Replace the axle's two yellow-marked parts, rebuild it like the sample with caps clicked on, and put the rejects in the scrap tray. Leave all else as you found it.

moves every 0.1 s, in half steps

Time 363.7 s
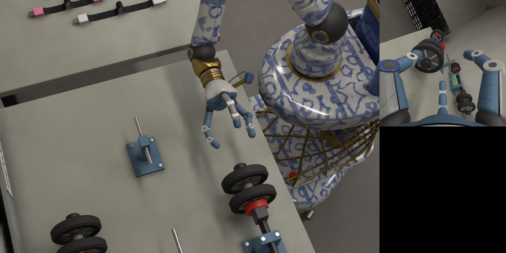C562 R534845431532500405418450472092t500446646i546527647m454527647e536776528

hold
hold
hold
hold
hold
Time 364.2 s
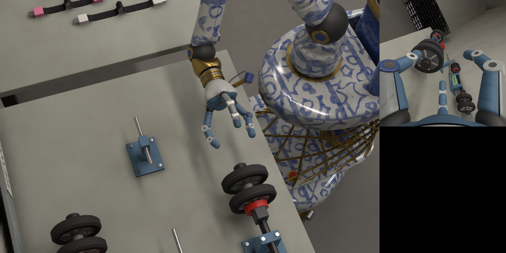C562 R534845431532500405418450472092t500446646i546527647m454527647e536776528

hold
hold
hold
hold
hold
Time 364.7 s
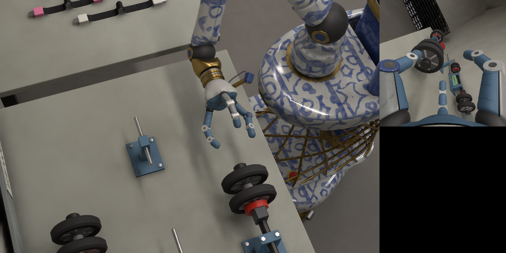C562 R534845431532500405418450472092t500446646i546527647m454527647e536776528

done
